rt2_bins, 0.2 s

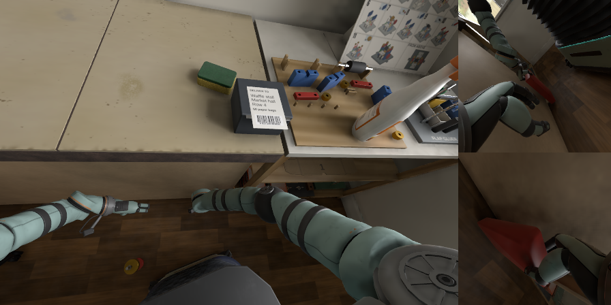R 436 -190 224, -48 -38 -79, 86 -40 -32, 1, tips 12 30 103, 17 43 104, 4 43 102. L 489 141 289, -3 -19 -98, 17 97 -19, 35, tips 12 -15 104, 18 -63 105, 4 -63 105. Base. Head -22 36. Camera 318 -32 1056, 37 -30 -88, -33 -93 18

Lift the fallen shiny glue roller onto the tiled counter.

0 132 128 127 126 124 129 255 128 128 128 128 128 128 128 128 128 128 128 128 128 128 128 143 128 128 128 128 128 128 128 128 128 128 128 128 128 128
